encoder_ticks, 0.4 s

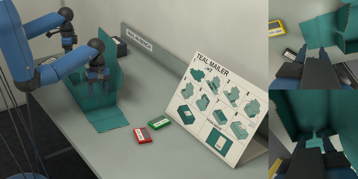R joints -17 2 98 0 -100 -72, 435 -110 85, 1 0 -100, 100 -3 1, 58. L joints 4 -2 104 0 -103 -29, 423 239 94, 0 -1 -100, -42 -91 1, 46. Torso joints 833. Base. Camera -95 -1494 1055, 38 75 -54, 89 -45 1
1860,2073,3168,2047,909,1231,58,2096,2030,3233,2054,881,1717,46,833,0,0,2048

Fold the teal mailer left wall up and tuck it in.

1861,2071,3150,2050,922,1231,59,2201,2092,3076,2050,973,1804,46,832,0,0,2048
